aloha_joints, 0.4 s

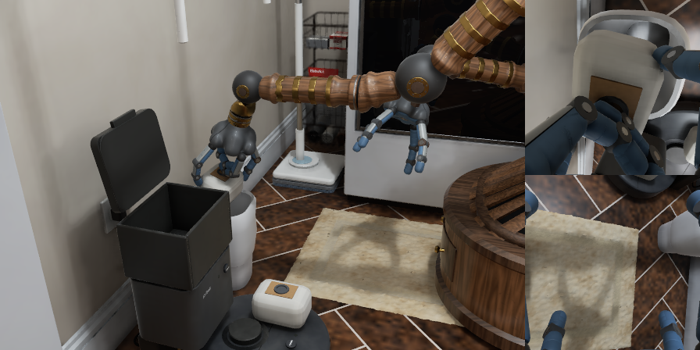R joints -19 -17 -2 120 23 -75 54, 455 25 380, 27 52 -81, 84 -54 -7, 195, tips 0 -110 179, 109 0 179, 0 109 179, -109 0 179. L joints -10 34 12 55 -5 -69 51, 872 190 334, 34 -2 -94, -59 -78 -19, 120, tips 0 71 179, -26 0 110, 0 -69 180, 15 0 140. Torso joints 21. Camera 239 1444 1013, 34 -83 -44, -93 -36 -4
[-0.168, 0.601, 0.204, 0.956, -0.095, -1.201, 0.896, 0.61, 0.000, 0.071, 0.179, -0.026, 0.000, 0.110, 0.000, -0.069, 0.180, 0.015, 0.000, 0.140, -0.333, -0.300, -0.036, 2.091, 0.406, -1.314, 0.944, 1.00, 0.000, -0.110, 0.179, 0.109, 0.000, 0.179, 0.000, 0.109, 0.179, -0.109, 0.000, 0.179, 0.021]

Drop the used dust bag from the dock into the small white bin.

[-0.166, 0.604, 0.204, 0.942, -0.095, -1.190, 0.895, 0.54, 0.000, 0.065, 0.179, -0.026, 0.000, 0.113, 0.000, -0.060, 0.179, 0.020, 0.000, 0.132, -0.333, -0.299, -0.036, 2.091, 0.406, -1.314, 0.944, 1.00, 0.000, -0.110, 0.179, 0.109, 0.000, 0.179, 0.000, 0.109, 0.179, -0.109, 0.000, 0.179, 0.021]
